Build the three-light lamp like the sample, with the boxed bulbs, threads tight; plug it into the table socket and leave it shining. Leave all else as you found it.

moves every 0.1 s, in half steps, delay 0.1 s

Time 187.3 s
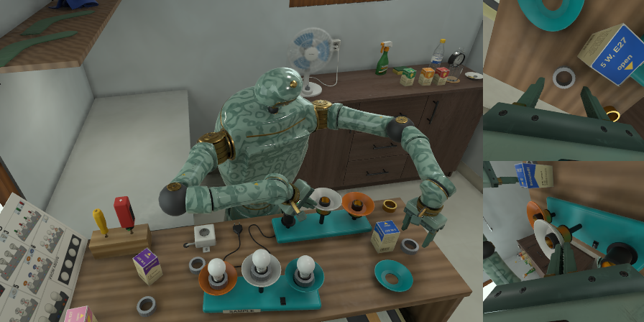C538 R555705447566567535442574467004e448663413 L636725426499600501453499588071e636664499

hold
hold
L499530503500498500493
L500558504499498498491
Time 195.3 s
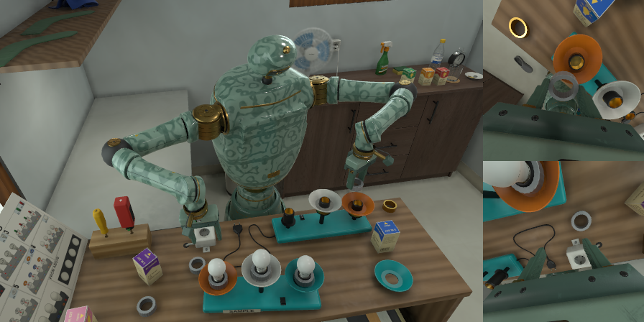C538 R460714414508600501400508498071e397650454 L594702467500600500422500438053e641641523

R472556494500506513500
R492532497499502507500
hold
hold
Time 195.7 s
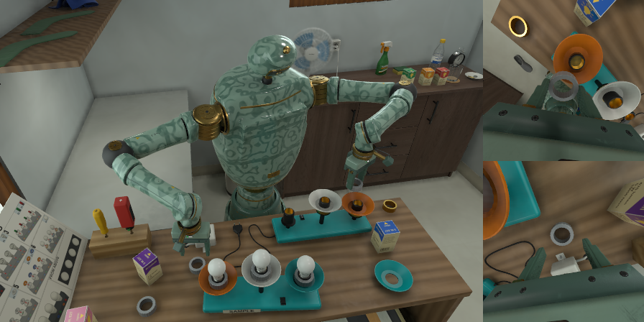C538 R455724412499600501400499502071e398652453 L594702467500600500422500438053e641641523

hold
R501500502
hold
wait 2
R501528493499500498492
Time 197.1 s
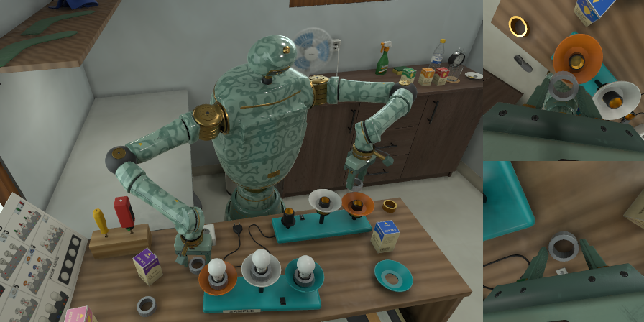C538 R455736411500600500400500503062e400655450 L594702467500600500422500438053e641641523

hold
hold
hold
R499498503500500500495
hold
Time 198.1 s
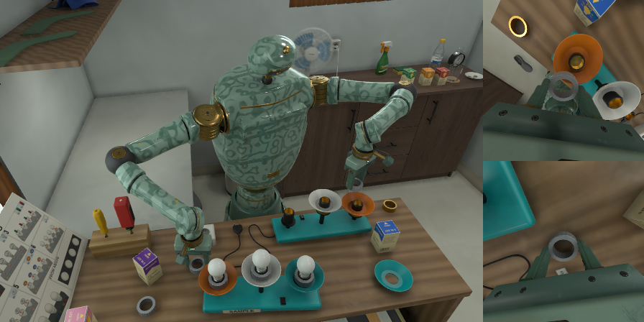C538 R455736411500600500400500503053e400655450 L594702467500600500422500438053e641641523

L511530443
L508536444
L506534463
L503530483
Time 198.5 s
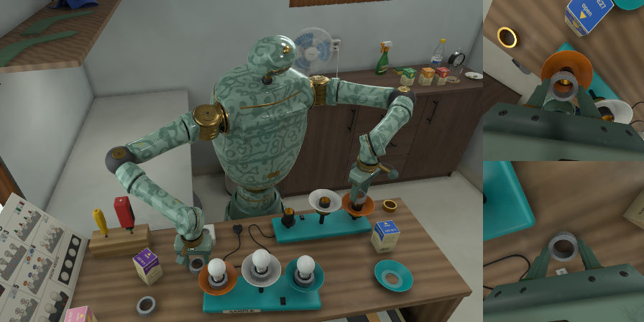C538 R455736411500600500400500503053e400655450 L595709457500600501422500438053e638644516

L502526495
L500522500
L501516502
L501508502
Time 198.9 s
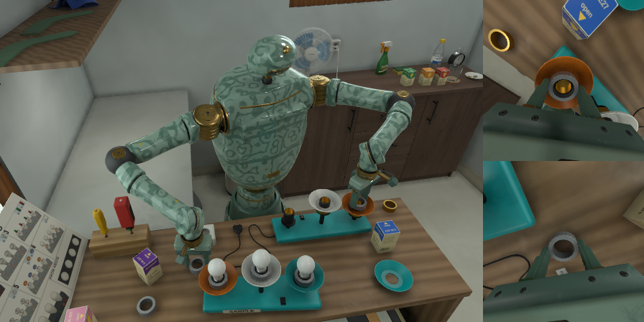C538 R455736411500600500400500503053e400655450 L595714456500600500422500438053e638647515

L500502500
hold
hold
L500502500500542500500
L500502500500586500500
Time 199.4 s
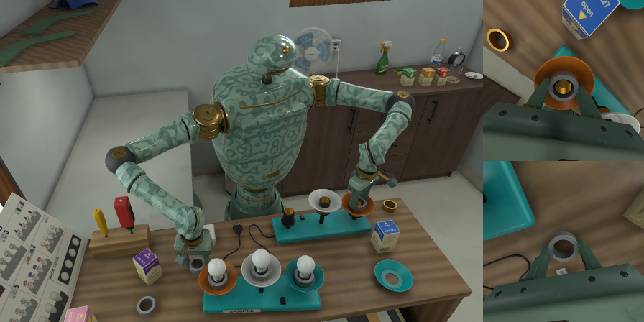C538 R455736411500600500400500503053e400655450 L595714456500600500415500448053e638647515

L500502500500602500500
L502502499498602501500
L502502499498602501500
L502502499498604501500
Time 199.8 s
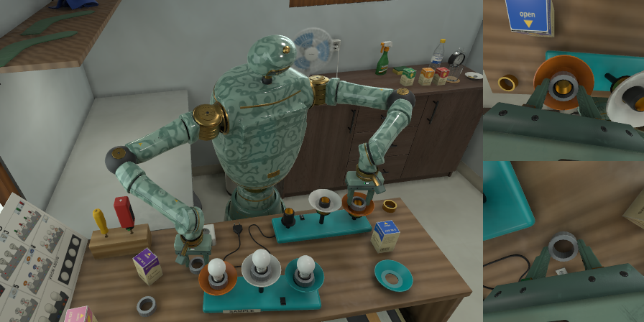C538 R455736411500600500400500503053e400655450 L595714456500600500402500522053e637643514

L502502499498604501500
L502502499497604499500
L502502499497604499500
L502502499498604501500
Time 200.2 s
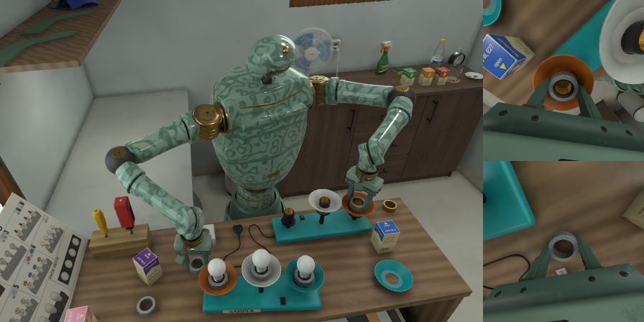C538 R455736411500600500400500503053e400655450 L595715456500600500446500584053e636640514

L502502499497604499500
L502502499497602499500
L502502499497602499500
L502502499497604499500
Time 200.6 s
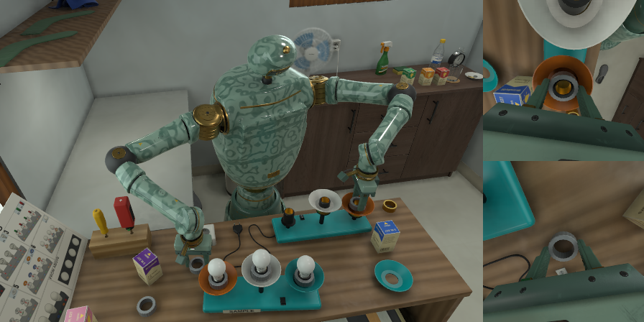C538 R455736411500600500400500503053e400655450 L595715456500600501519499598053e636637513

L502502499498604501500
L501502497496604502500e495482498
L501502497496604502500
L501502497496604502500
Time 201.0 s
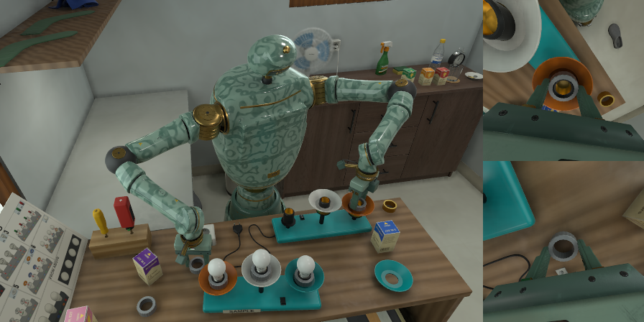C538 R455736411500600500400500503053e400655450 L595715456500600501583500556053e634633513

L501502497498604501500
L501502497498596501500
L501502497498560501500
L501502497498522501500
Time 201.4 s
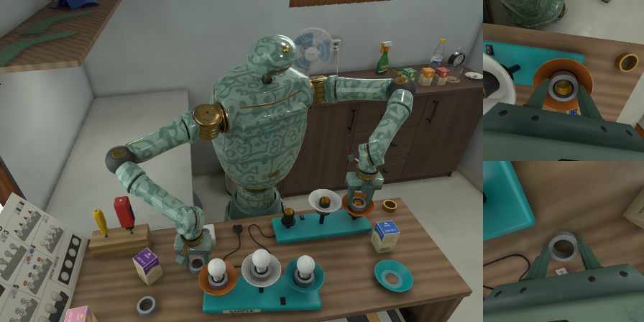C538 R455736411500600500400500503053e400655450 L595715456500600501600500496053e634632512

hold
hold
L500500500500500500500
hold
hold
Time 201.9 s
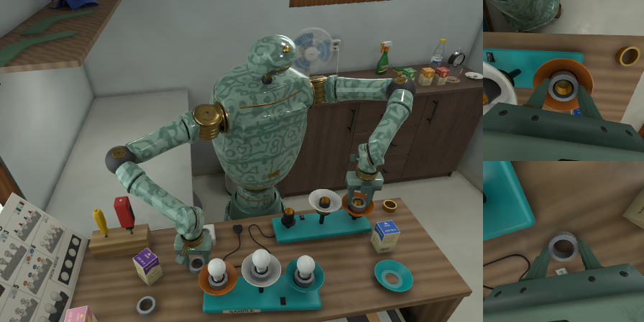C538 R455736411500600500400500503053e400655450 L595715456500600501600500494053e634632512

hold
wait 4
L499500498498456501510
L501500497498412501500
L501502497500396500500
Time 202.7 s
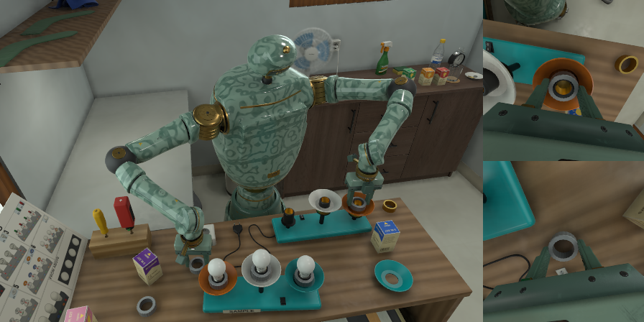C538 R455736411500600500400500503053e400655450 L595715456500600500597500526063e634633513

L500502500500394500500
L500498500500394500500
L501498502501394502500
L501500502501394502500
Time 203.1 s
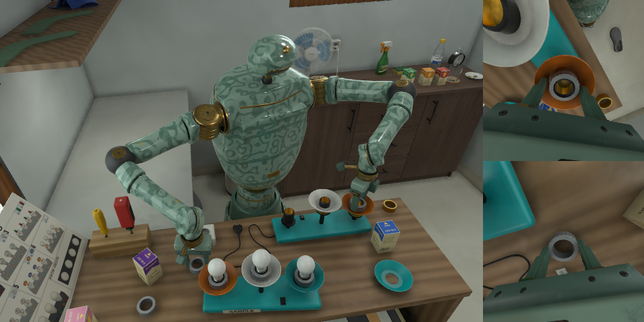C538 R455736411500600500400500503053e400655450 L596715456500600500548500588063e635636513

L501500502502394499500
L500500500502394499500
L498500501500394500500
L500500500500394500500
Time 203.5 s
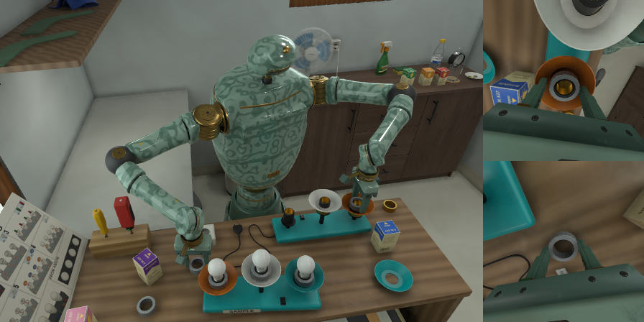C538 R455736411500600500400500503053e400655450 L596715456500600500470500595063e636639514

L501500502500394500500
L500498500500394500500
L498498501502394499500
L500498500502394499500
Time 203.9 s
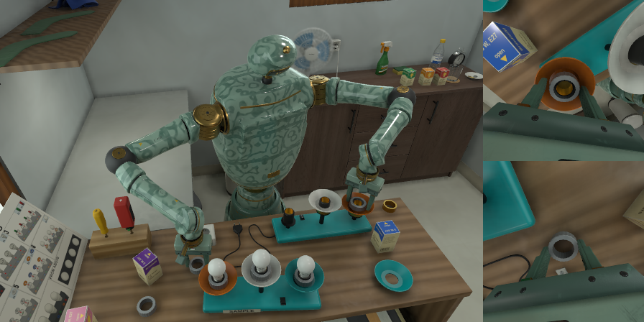C538 R455736411500600500400500503053e400655450 L596715456500600500410500544063e637642514

L500500500500394500500
L501500502500394500500
L499500503500394500500
L500500500502394499500
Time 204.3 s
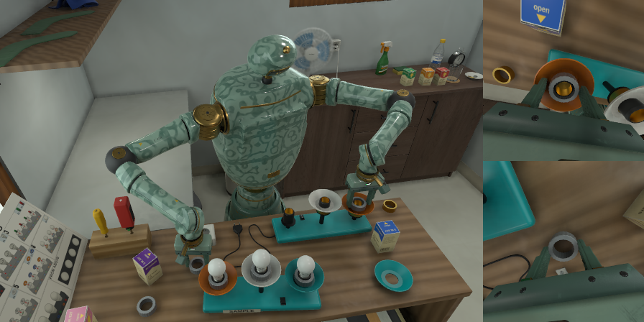C538 R455736411500600500400500503053e400655450 L596715456500600500406500466063e638646515

L500500500502394499500
L500500500500394500500
L500498500500394500500
L501500502502396499500
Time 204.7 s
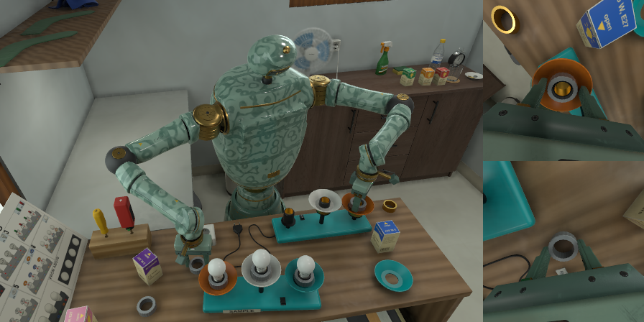C538 R455736411500600500400500503053e400655450 L596715456500600500460500408063e638651515

L500500500502396499500
L500500500500394500500
L500500500500394500500
L501498502500394500500
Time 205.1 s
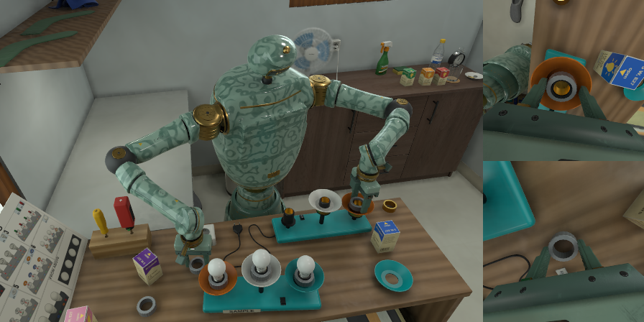C538 R455736411500600500400500503053e400655450 L596715456500600500538500407063e638656516

L498498501502394499500
L498500501502394499500
L500500500500410500487
L501500502500484500500
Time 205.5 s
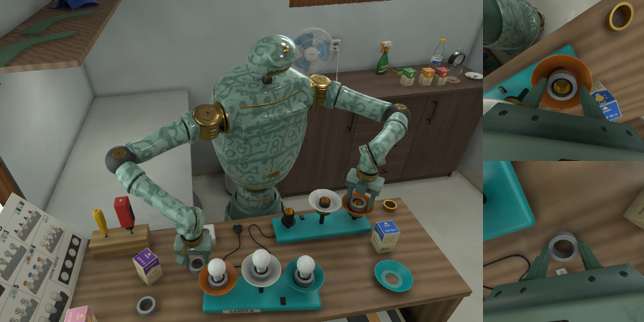C538 R455736411500600500400500503053e400655450 L595715456499600501591501459053e637661516

L505500497497562499500
L505500497497600499500
L505500497497608499496
L505500497497610499500
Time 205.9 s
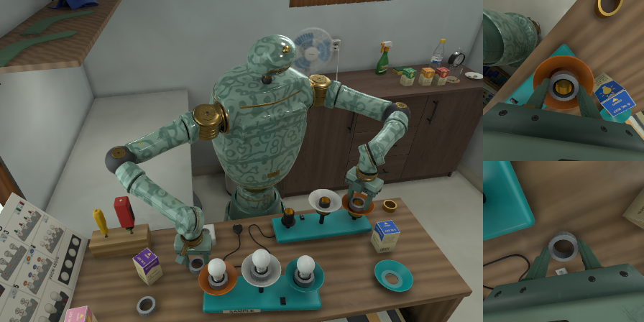C538 R455736411500600500400500503053e400655450 L595715456499600501552501415053e638657516

L505500497497610499500
L505500497497610499500
L506500495497608499500
L506500495497608499500
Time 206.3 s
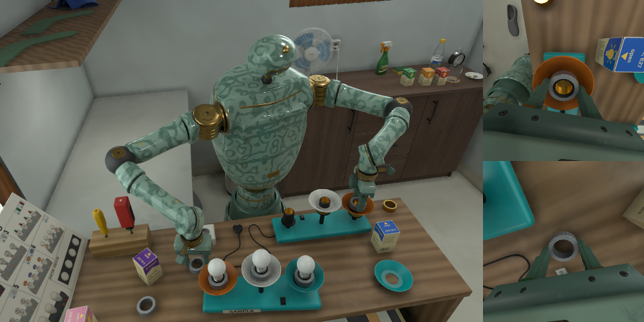C538 R455736411500600500400500503053e400655450 L595715456499600502474501403053e638652515

L506500495496608500500
L506500495496608500500
L506500495496610500500
L504500494496610500500e500472500
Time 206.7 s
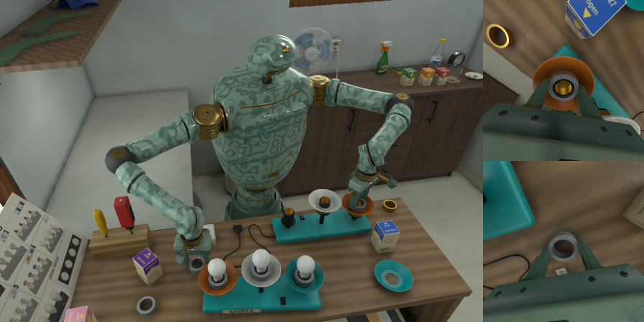C538 R455736411500600500400500503053e400655450 L595715456500600502412501452053e637648514

L504500494496608502500
L504500494496608502500
L504500494496610502500
L504500494496610502500
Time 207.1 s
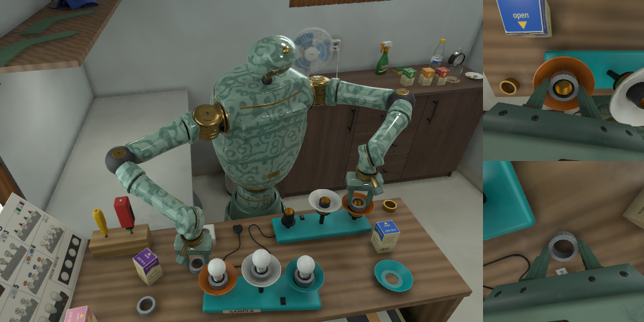C538 R455736411500600500400500503053e400655450 L595716456500600501405500530053e637643514

L504500494496610502500
L502500495496610502500
L502500495498608501500
L502500495497608499500
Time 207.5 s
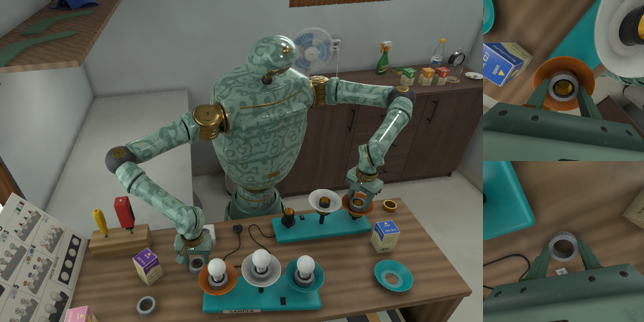C538 R455736411500600500400500503053e400655450 L596716456500600501455499589053e636640513

L502500495496610500500
L502500495496610502500
L502500495496608502500
L502500495496608500500e495480498
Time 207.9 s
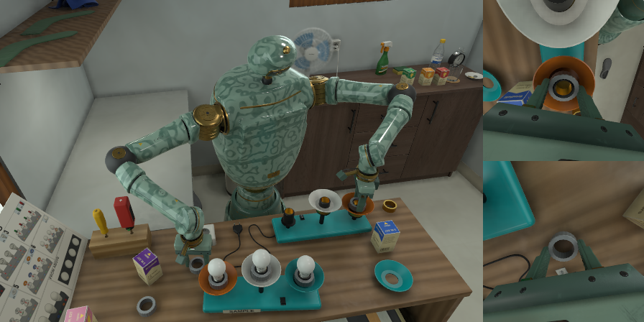C538 R455736411500600500400500503053e400655450 L596716456500600501534499594053e635637513

L502500495496610500500
L502500495496610502500
L502500495496608502500
L500500496496610502500
